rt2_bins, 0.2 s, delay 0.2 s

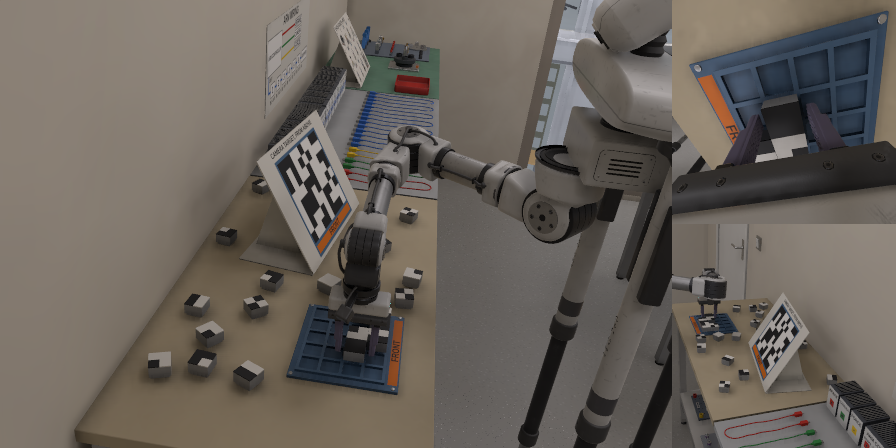R 586 137 36, -1 -1 -100, 100 -1 -1, 55. Base. Camera 546 1118 818, 9 -88 -47, -99 -14 7

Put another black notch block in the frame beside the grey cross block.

0 156 101 143 119 128 119 117 128 128 128
